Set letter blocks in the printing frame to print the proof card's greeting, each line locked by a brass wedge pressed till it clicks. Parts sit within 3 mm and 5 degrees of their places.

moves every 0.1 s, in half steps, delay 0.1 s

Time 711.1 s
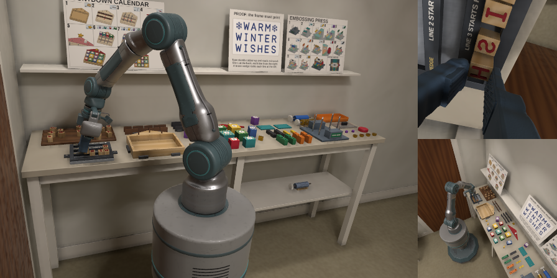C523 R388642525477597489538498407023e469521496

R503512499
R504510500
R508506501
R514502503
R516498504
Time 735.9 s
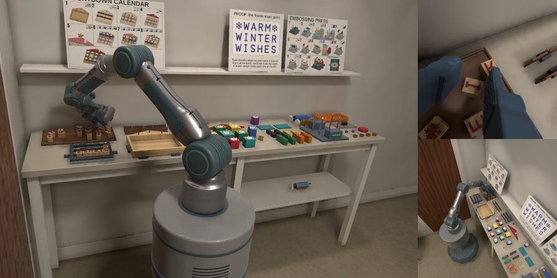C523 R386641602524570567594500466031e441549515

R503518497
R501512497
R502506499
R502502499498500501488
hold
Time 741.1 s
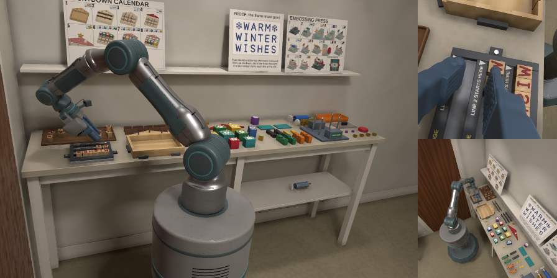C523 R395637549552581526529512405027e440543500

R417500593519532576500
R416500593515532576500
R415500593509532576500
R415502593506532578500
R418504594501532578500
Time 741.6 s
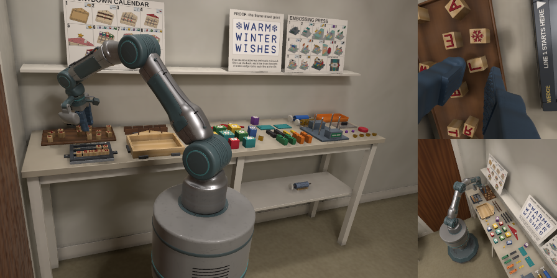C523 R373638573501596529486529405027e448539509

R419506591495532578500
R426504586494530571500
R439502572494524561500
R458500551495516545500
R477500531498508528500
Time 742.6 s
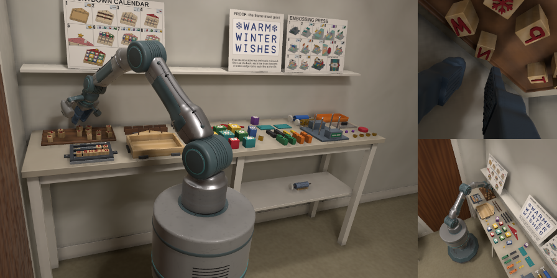C523 R352640597448580531449500414027e451545523

R502514499
R502522499
R502522499
R503520498
R502512499
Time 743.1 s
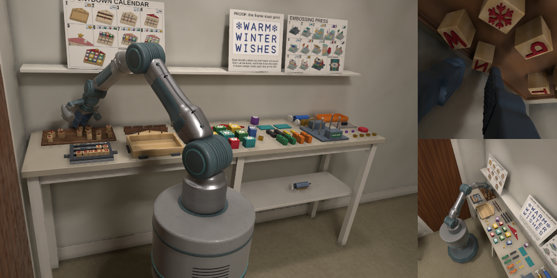C523 R352645597448580531449500414027e450547524

R502504499
R502500499501500502488
hold
hold
hold
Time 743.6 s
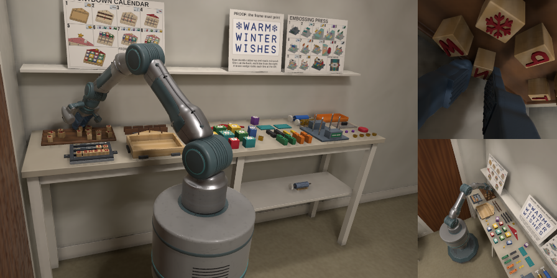C523 R352647597447579532449500414019e449547524

hold
R503488498500500500496
R503476498
R503460498
R505452492500502500500
R523458460499512498500
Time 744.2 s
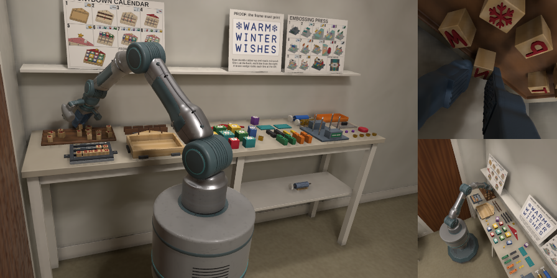C523 R352643597447579532449500414019e451546523

R543472424498524497500
R550482409498528497500
R547488416498526497500
R545492422497526497500
R546494419497526497500
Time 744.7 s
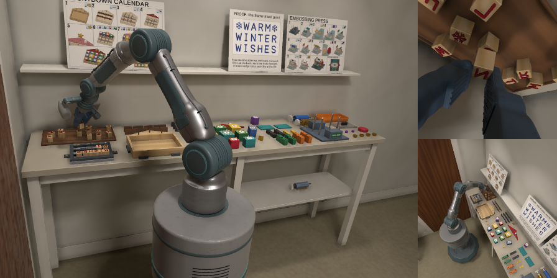C523 R361636581455580539434500425019e457533510

R548494414500528497500
R552496409500530497500
R557498402500532500500
R559502399502532501500
R554504409502530501500
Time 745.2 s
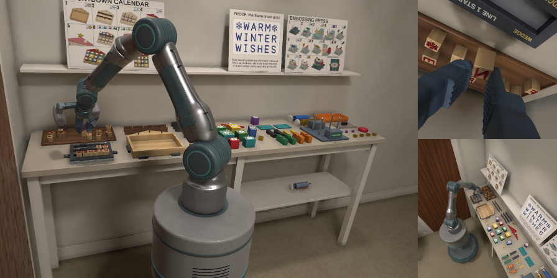C523 R374635559467581549417500444019e463524496

R545504424502526501500
R534504448502518501500
R522504466500510500500
hold
R504498495500502500500
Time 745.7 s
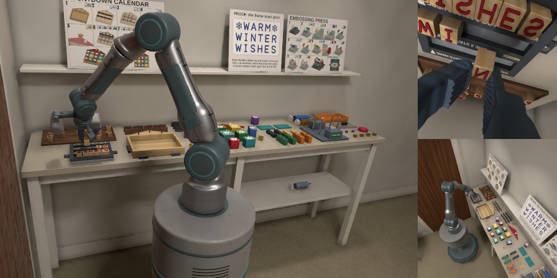C523 R383637542475579556408500460019e466521486

hold
hold
R502510496
R502522496498502499500
R501524498
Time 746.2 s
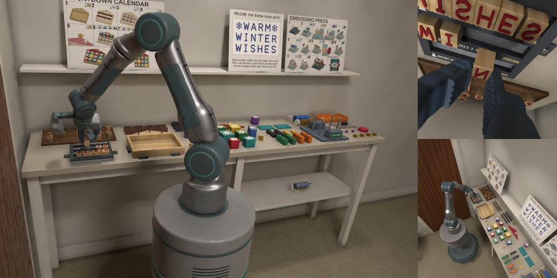C523 R384638542476579556408500461019e465521486

R501518498
R503514499
R503512499
R506510500
R511510500
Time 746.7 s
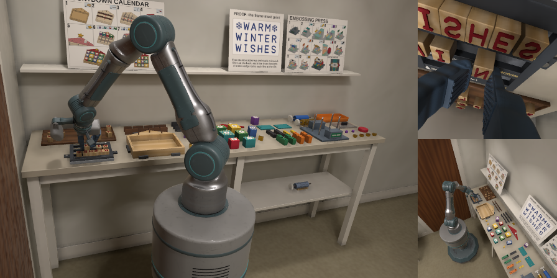C523 R384643542477580556408500462019e462523487

R513506501
R511502500
R509498499
hold
hold
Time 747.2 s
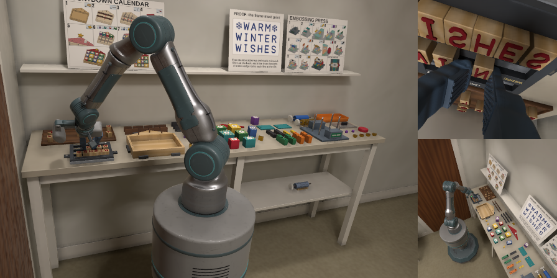C523 R385645542477580556408500462019e462523488

hold
R503496497500500500510
R502496496500500500504
hold
hold
R502496501
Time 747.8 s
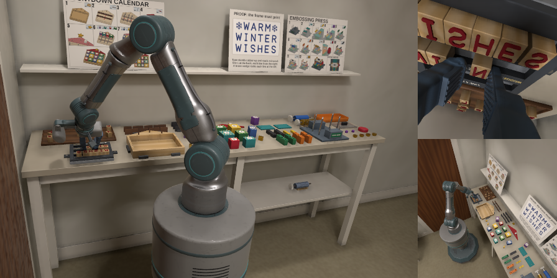C523 R385645542477580556408500462023e462523488

R500492500
R501478498
R502458496
R493454506504486491504
R479470520509462471500
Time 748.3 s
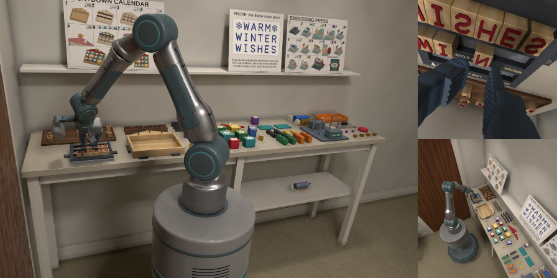C523 R385639542476580556408500461023e464522487

R466486530513444458500
R461492534516438453500
R463492534516436453500
R464494536514434453500
R464494538513432454500
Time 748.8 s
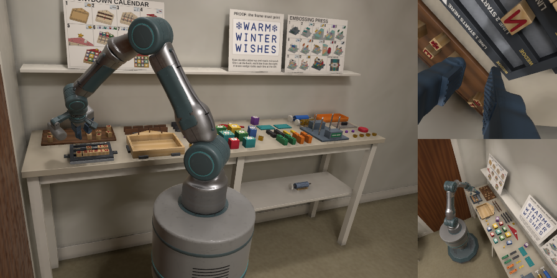C523 R376637550480581555445537425027e460524490

R466496539515432454500
R466496539516432453500
R465496541514430453500
R464498543512430452500
R464498544512430453500
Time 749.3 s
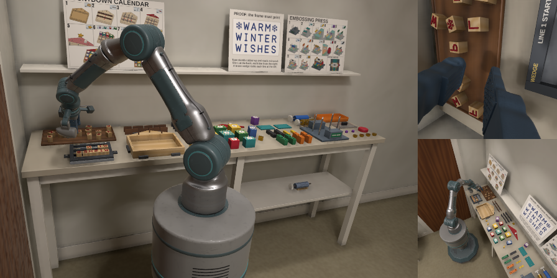C523 R366636561482583552517555418027e453531496

R463500545514428454500
R462500544514428454500
R460502546512428454500
R460504548511428452500
R459504550512426454500
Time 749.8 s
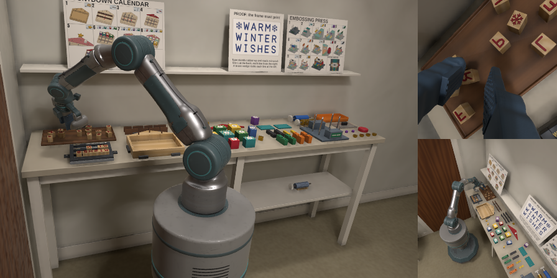C523 R356637573485585551581540456027e444540503

R458506549511424455500
R461506544510430458500
R465506540508440465500
R472504529506456475500
R483502517505472484500
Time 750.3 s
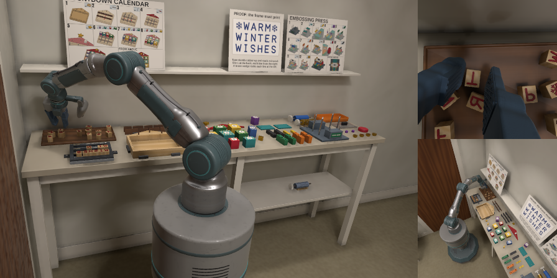C523 R345640585487586549599506514027e435554511

R493500507503484492500
hold
R502496500
hold
hold
R502506499500500498500
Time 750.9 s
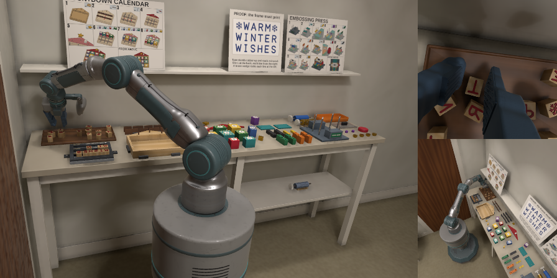C523 R343640587487586549597501524027e433558513

R504514501500502498500
R502522500
R502522500
R502518499
R502512499
